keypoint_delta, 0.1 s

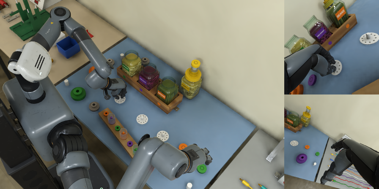R 157 877 363, 0 100 0, 81 0 59, 96, tips 17 -13 122, 29 106 123, 6 107 125, -18 107 121. L -98 1176 849, 1 100 0, -81 1 -59, 4, tips 17 -36 123, 24 -57 124, 6 -57 124, -13 -40 66. Base. Camera 1207, 1 81 59, 100 -1 0

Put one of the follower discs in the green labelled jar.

R500500500 L500487500504500504497500498t501490496i500503499m500504498r500500498 B500500500
